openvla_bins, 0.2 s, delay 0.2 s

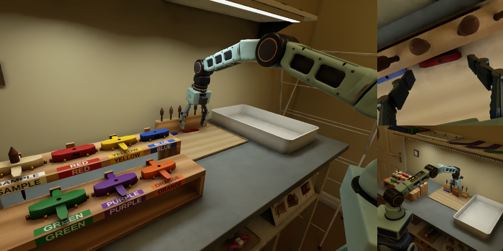R 21 -5 1020, -16 86 48, 85 -13 51, 106. Base. Camera 409, 7 -93 -36

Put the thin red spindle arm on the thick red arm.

127 134 132 128 128 128 196 128 128 128
